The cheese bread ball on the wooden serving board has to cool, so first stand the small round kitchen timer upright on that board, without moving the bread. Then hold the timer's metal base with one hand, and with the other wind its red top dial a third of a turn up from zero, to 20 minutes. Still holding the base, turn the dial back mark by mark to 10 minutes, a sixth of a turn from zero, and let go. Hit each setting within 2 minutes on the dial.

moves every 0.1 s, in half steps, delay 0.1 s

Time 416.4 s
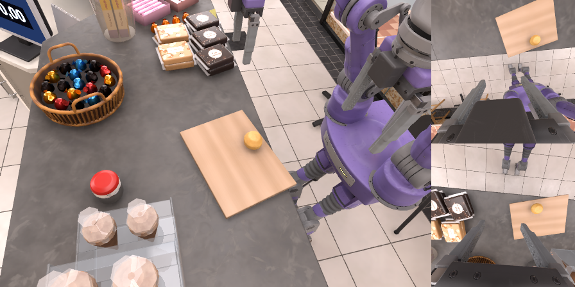C554 R524603396500600500522500402080e602590427 L567586324500600500479500598080e637582348

hold
R487506489496508501500
R466518471489520502500
R445528452479534505500
R429534438470550506500
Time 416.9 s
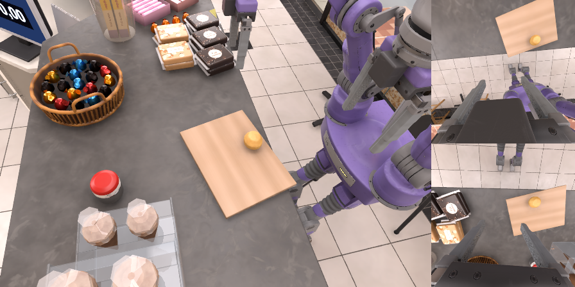C554 R519606392498600494511494401080e599592426 L567586324500600500479500598080e637582348

R424536434463562503500
R426534435455570501500
R429530438452572497500
R432526441451572495500
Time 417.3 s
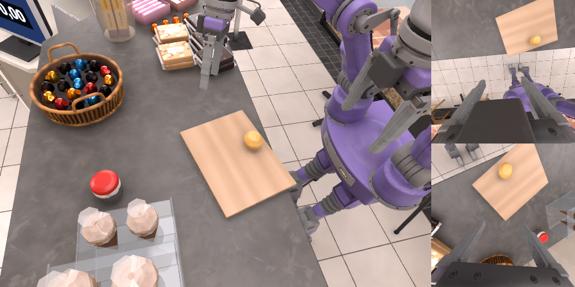C554 R503613377488594469465466413080e597593427 L567586323500600500479500598080e637582348

R431526443450570490500
R435524444447568487500
R434524446447568483500
R436524447445564480500
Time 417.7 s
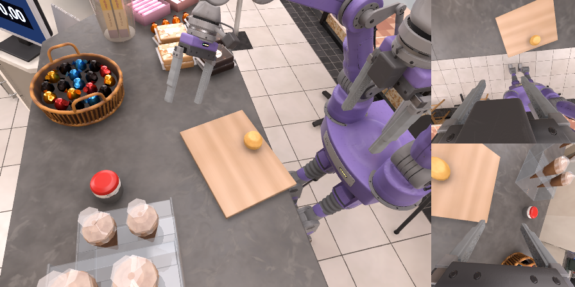C554 R488619365473579446426447460080e600590429 L567586323500600500479500598080e637582348

R436524447442560477500
R434526446441558474500
R431532443441556470500
R430540441440552467500
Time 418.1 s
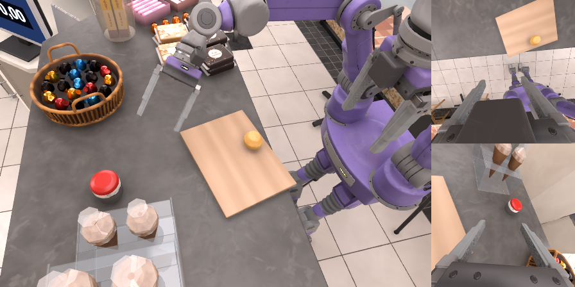C554 R473625353457559432411459520080e599591429 L567586324500600500479500598080e637582348

R435546440443544469500
R441552440448536473500
R455552449464524481500
R469546461483510489500
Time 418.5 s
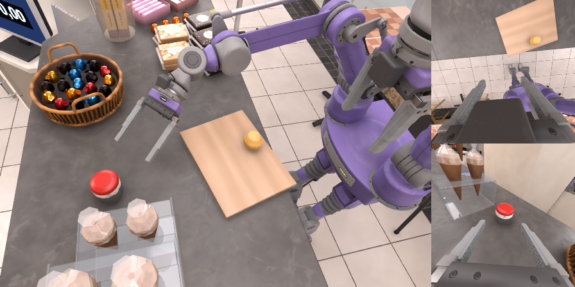C554 R460636340447541426418495557080e591598424 L567586324500600500479500598080e637582348

R483528477
R493512491
hold
hold
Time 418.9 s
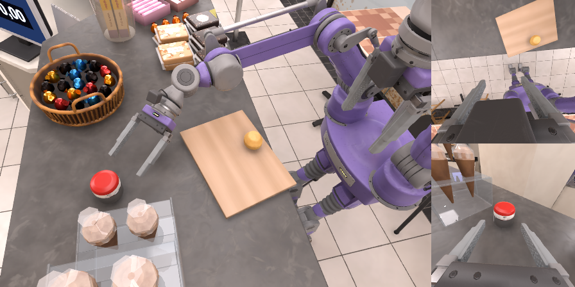C554 R456641335446539425419500559080e586603421 L567586323500600500479500598080e636582348

R500500500
R491508490
R482518479
R472526466
R468530459
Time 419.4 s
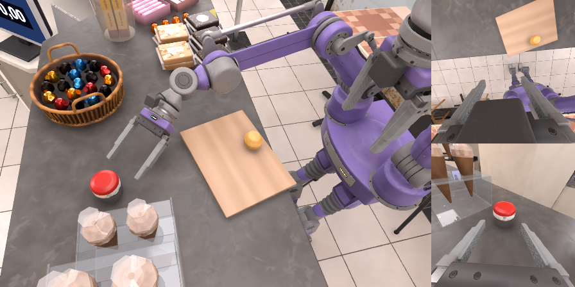C554 R454643333446539426419500559080e584606419 L567586324500600500479500598080e637582348

R471526457
R474518465
R481512476
R487508483
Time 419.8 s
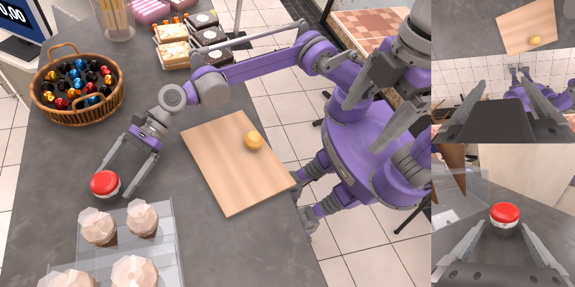C554 R448648325446540426419500558080e576617414 L567586323500600500479500598080e637582348

R493504489
hold
hold
R500500500
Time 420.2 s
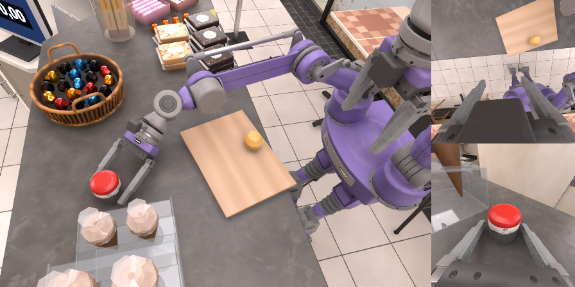C554 R446649322446539426419500559080e574622412 L567586323500600500479500598080e637582348

R500500500500500500460
R500500500500500500460
R500500500500500500460
R500500500500500500460
R500500500500500500490
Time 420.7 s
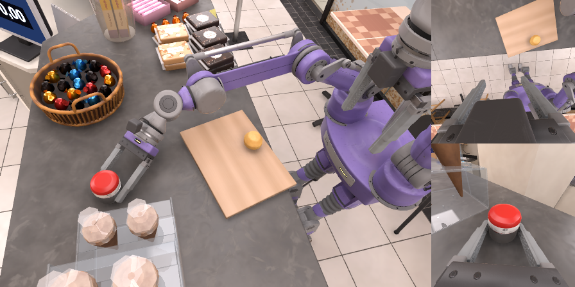C554 R446649322446539426419500559061e574621412 L567586324500600500479500598080e637582348

R500500500500500500490
R502496501500500500490 L497502501
R511480506 L481514512500502500500
R524460515 L461528524500506500500
R547452530498494499500 L447540536500510500500
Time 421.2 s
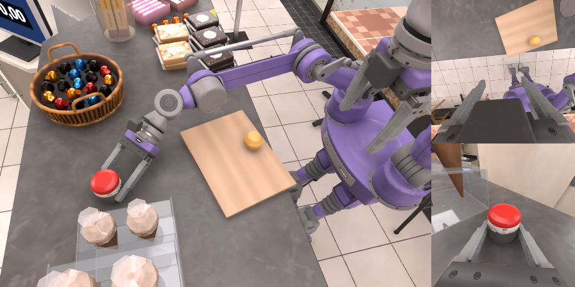C554 R447648323446539426419500559061e575620412 L565587324500600500480500598080e637582348

R570456540498486499500 L433550544500514500500
R592472552500478500500 L422560550500518500500
R607490562500470500500 L414564554500520500500
R617498566500466500500 L412564555502522501500
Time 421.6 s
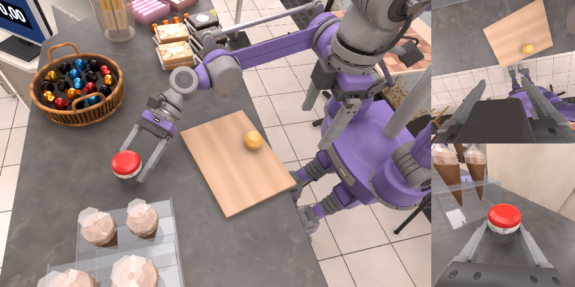C554 R462639331453539421414500551061e586603420 L550598333500600500490500599080e634582350

R618500566500464500500 L412564555501522503500
R618500566500464500500 L413564553499522502500
R615502565500468500500 L415564552500522500500
R597510556501478498500 L423558549502518501500
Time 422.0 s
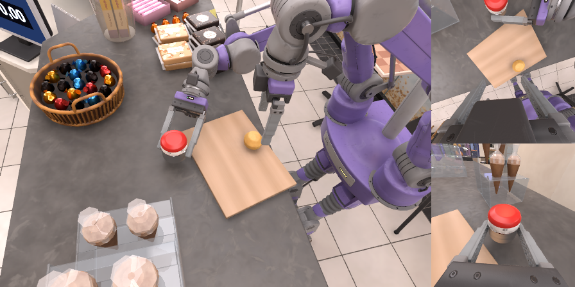C554 R487639346474539411404500528061e600590430 L531612345500600499506501600080e624587352

R577518547501488498500 L432550541502512501500
R554524532 L448540532500508500500
R536528519 L463528525500506500500
R516518510 L481514512
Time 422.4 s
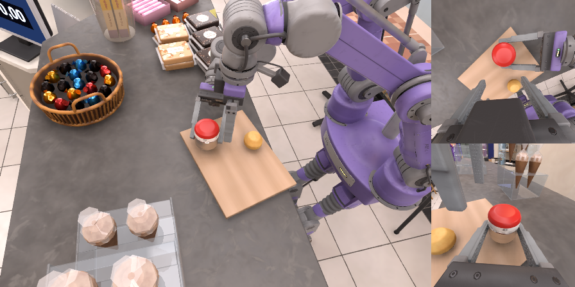C554 R505642356484539409402500518061e610585435 L516624355501600500517500599080e611595354

R505506504 L492504504
hold
hold
hold
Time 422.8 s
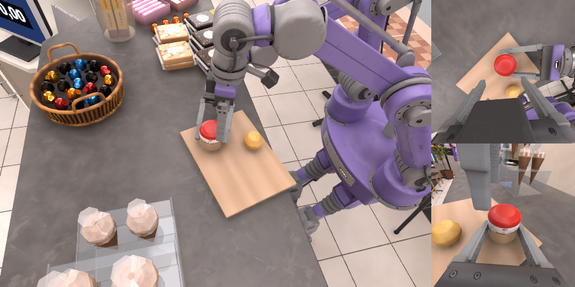C554 R507645357484539409402500518061e611584435 L513625356501600500518500598080e608597355

R498502499
R498506499
R500508500
R500508500
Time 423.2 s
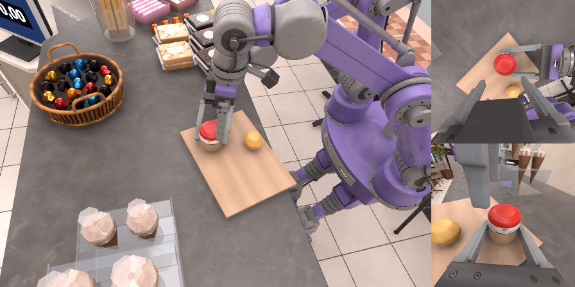C554 R507646357484539409402500518061e611584435 L513625356500600500518500598080e608597355

R500506500
R500500500
hold
hold
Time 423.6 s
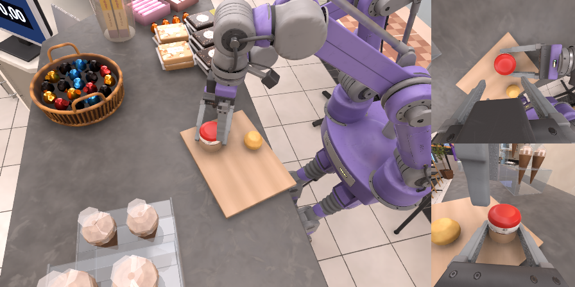C554 R507646357484539409402500518061e611585435 L513626356500600500518500598080e608597355

hold
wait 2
R500500500500500500511 L489508507
L476516513
L470530517
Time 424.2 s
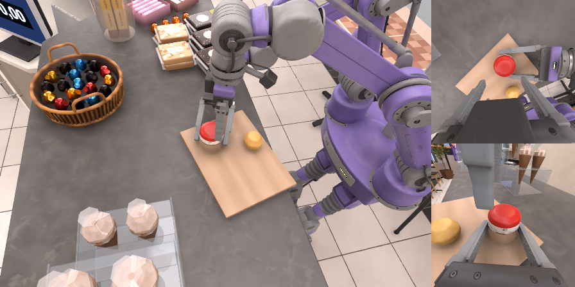C554 R507646357484539409402500518071e611585435 L512627357500600500518500598080e607597355

L473542516
L484542509
L494538504
L500530500
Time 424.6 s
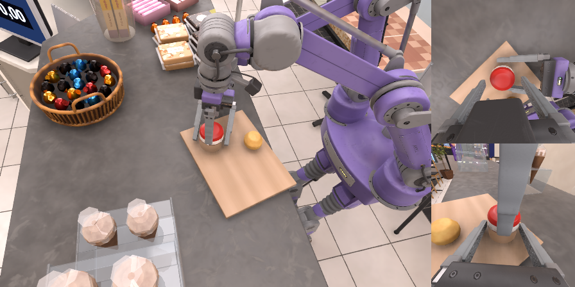C554 R507646357484539409402500518072e611585435 L507635360501600500518500598080e604600356

L500522500
L500512500
L500504500
hold
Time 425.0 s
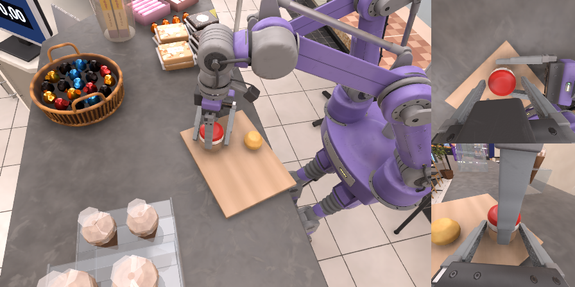C554 R507646357484539409402500518072e611585435 L507639360500600500518500598080e607597356

hold
R500500500500500500460 L500500500500500500460
R500500500500500500460 L500500500500500500460
R500500500500500500460 L500500500500500500460
R500500500500500500460 L500500500500500500460
R500500500500500500490 L499500502500500500460
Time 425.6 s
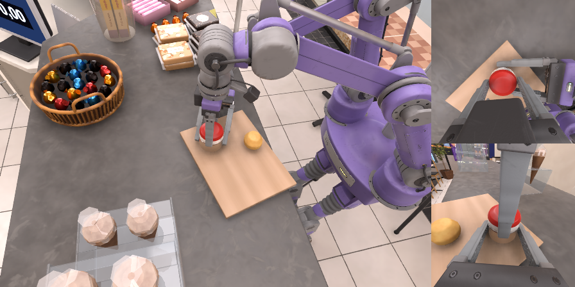C554 R507646357484539409402500518061e611585435 L507639360500600500518500598061e607597356

R500500500500500500490 L501500503500500500490
R500500500500500500490 L499500502500508500490
L499500502500520500490
L499500502500540500500
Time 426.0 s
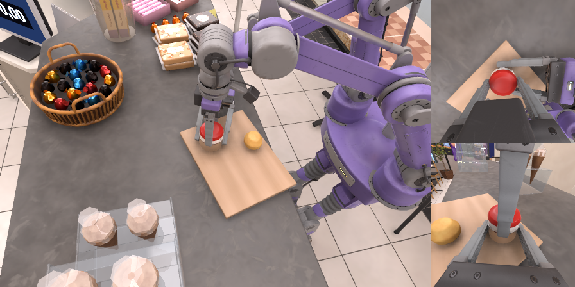C554 R507646358484539409402500518061e611584435 L507639360500600500523500597061e607597356

L500500500500560500500
L500500500500578500500
L500500500500590500500
L500500500500596500500
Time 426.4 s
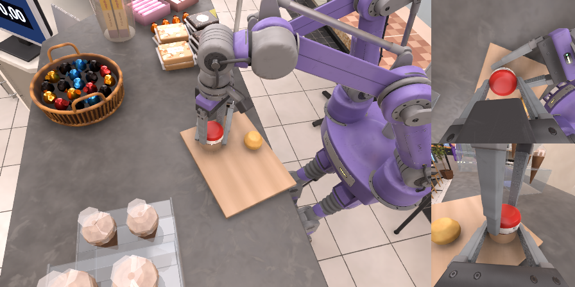C554 R507646358484539409402500518061e611584435 L507639360500600500566500575061e607597356

L500500500500598500500
L500500500500598500500
L499500502500598500500
L499500502500594500500
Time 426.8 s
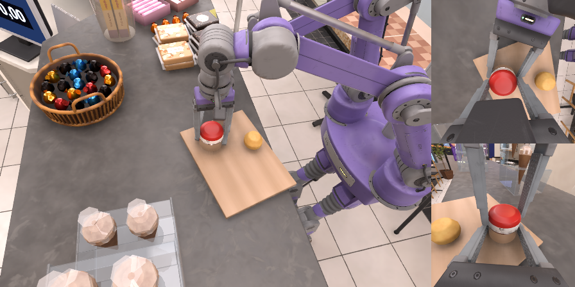C554 R507646358484539409402500518061e611584435 L507639360500600500599500510061e607597356

L499500502500588500500
L500500500500576500500
L500500500500562500500
L500500500500546500500
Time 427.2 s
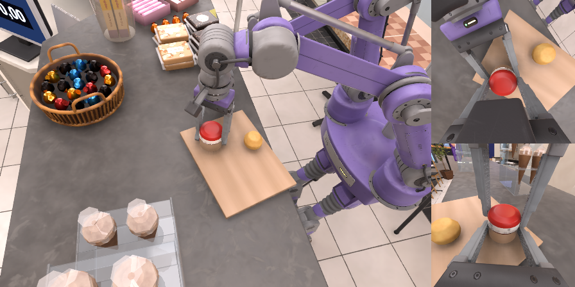C554 R507646358484539409402500518061e611584435 L507639360500600499587500450061e607597356

L500500500500530500500
L500500500500516500500
hold
hold
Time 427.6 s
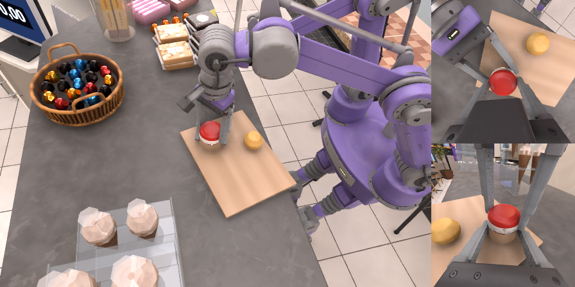C554 R507646358484539409402500518061e611584435 L507639360500600500575500434061e607597356

L499500502500488500500
L499500502500476500500
L499500502500472500500
L500500500500470500500
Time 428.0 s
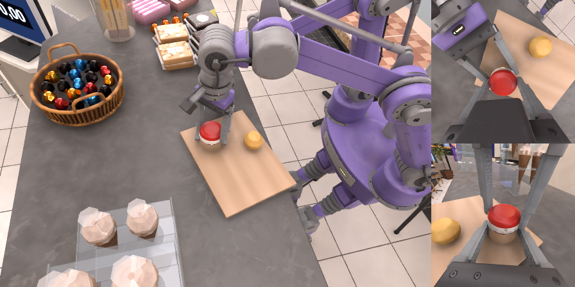C554 R507646358484539409402500518061e611585435 L507639360500600499582500443061e607597356

L500500500500470500500
L500500500500472500500
L500500500500472500500
L500500500500472500500
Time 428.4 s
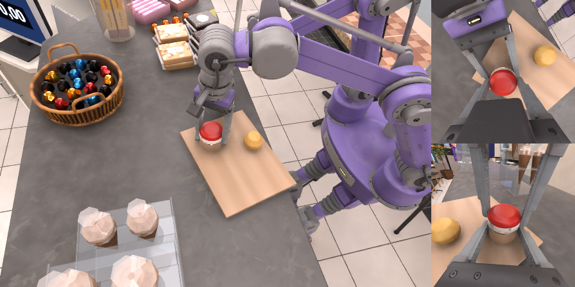C554 R507646358484539409402500518061e611585435 L507639360500600499593500462061e607597356

L499500502500472500500
L499500502500472500500
L499500502500474500500
L500500500500474500500
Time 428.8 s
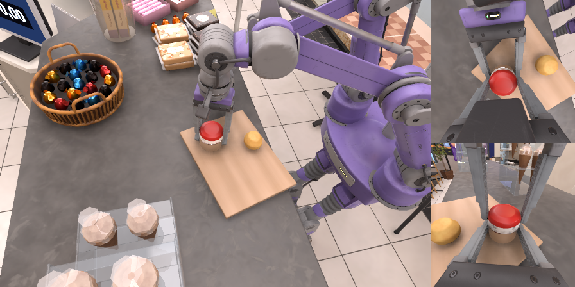C554 R507646358484539409402500518061e611585435 L507639360500600499599500483061e607597356

L500500500500472500500
L500500500500472500500
L500500500500472500500
L499500502500472500500
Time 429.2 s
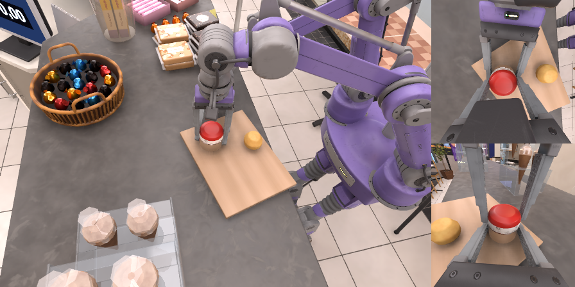C554 R507646358484539409402500518061e611585435 L507639360500600499600500504061e607597356

L499500502500472500500
L499500502500474500500
L500500500500474500500
L500500500500474500500
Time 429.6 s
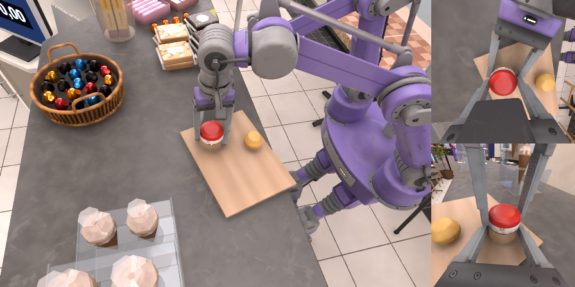C554 R507646358484539409402500518061e611585435 L507639360500600499597500525061e607597356

L500500500500484500500
hold
hold
R501500498500500500519 L499500502500500500519
hold
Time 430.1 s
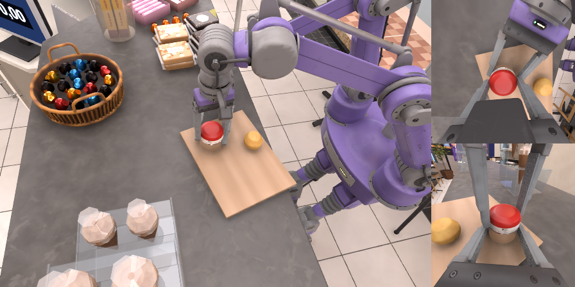C554 R507646358484539409402500518061e611585435 L507639360500600499594500534061e607597356

hold
hold
R501500504 L501496498
R503496520 L503476499
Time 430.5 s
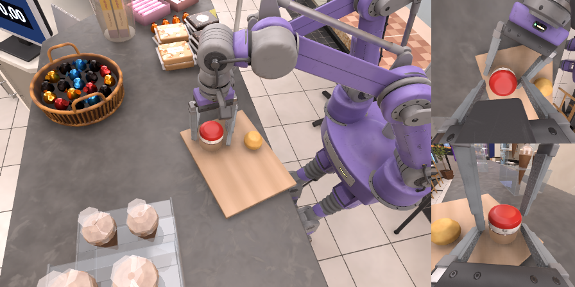C554 R507646357484539409402500518080e611585435 L507639360500600499594500534080e607597356

R506490541 L506456500
R510482559 L523440500
R513474571 L543432499
R515462571 L565442498
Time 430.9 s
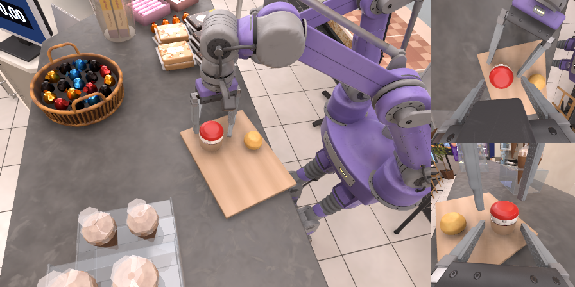C554 R508644365484539409402500518080e614583437 L509631360500600499594500534080e605599356

R512458566 L575458498
R511462553 L568470499
R506472536 L549480499
R502484518 L524492498
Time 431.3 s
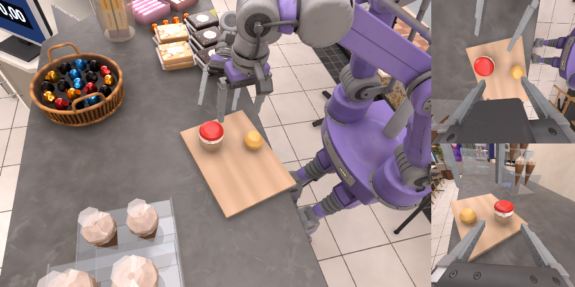C554 R511636380484539409402500518080e620581439 L524620359500600499594500534080e620589355

L507498498
R498500499
hold
hold
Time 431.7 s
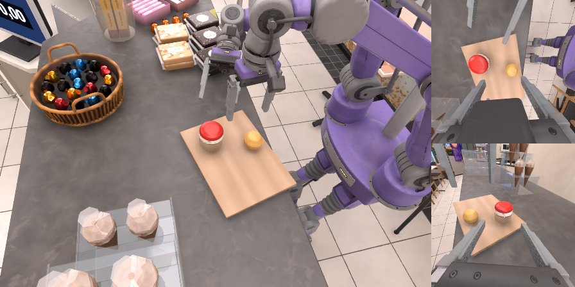C554 R511634382484539409402500518080e621581439 L527619359500600499594500534080e624587355

hold
hold
hold
hold
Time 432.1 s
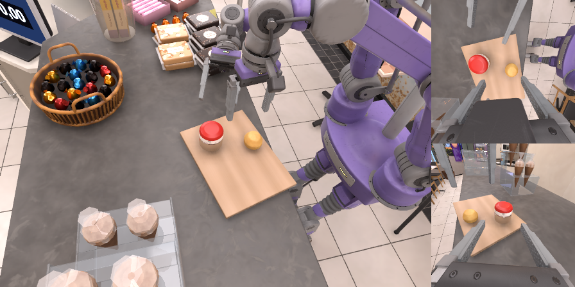C554 R511634382484539409402500518080e621581439 L527619359500600499594500534080e623587355

hold
hold
hold
hold
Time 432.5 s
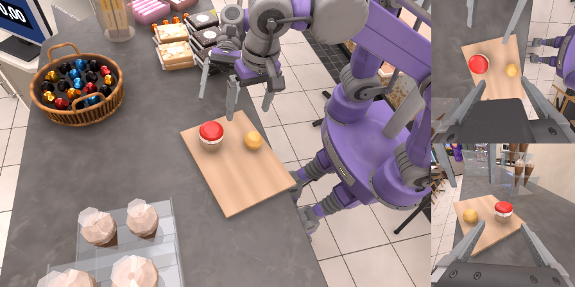C554 R511634382484539409402500518080e621581439 L527619359500600499594500534080e623587355

done
